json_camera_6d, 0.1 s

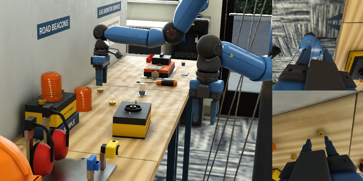R -157 -40 2055, -2 96 26, 26 -25 93, 47. L 210 87 1393, -2 96 27, -91 -13 39, 43. Base. Camera 1426, 3 -96 -27
{"right": {"position": [-0.157, -0.040, 2.055], "rotation": [-0.964, -0.090, 0.249, 0.263, -0.248, 0.932], "gripper": 0.047}, "left": {"position": [0.210, 0.087, 1.393], "rotation": [-0.408, 0.241, -0.881, -0.913, -0.133, 0.386], "gripper": 0.043}, "base": [0.000, 0.000, 0.000]}

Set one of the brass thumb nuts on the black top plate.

{"right": {"position": [-0.163, -0.042, 2.071], "rotation": [-0.963, -0.097, 0.253, 0.270, -0.255, 0.929], "gripper": 0.047}, "left": {"position": [0.210, 0.087, 1.392], "rotation": [-0.408, 0.241, -0.881, -0.913, -0.133, 0.386], "gripper": 0.043}, "base": [0.000, 0.000, 0.000]}
